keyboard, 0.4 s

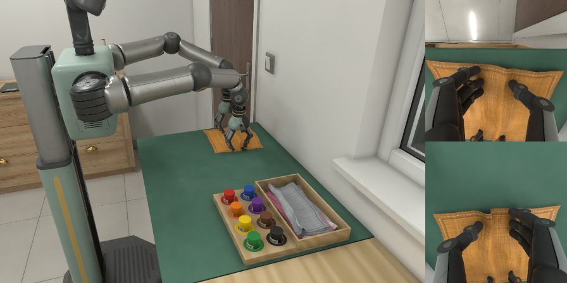R 101 703 1317, -1 100 0, -98 -1 -22, 46, tips 0 -33 145, 23 30 147, 0 31 147, -23 32 147. L 61 703 1503, -1 100 0, 98 1 21, 43, tips 0 32 145, 23 -36 147, 0 -29 146, -23 -30 146. Base. Camera 721, -1 46 89, 100 2 0

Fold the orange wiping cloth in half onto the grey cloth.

R> d3 f1 w1 x17 thumb 0 20 -4 index 0 -8 -2 middle 0 -7 -2 ring 0 -8 -2 L> x11 thumb 0 -13 -3 index 0 2 -1 middle 0 9 -1 ring 0 7 -1
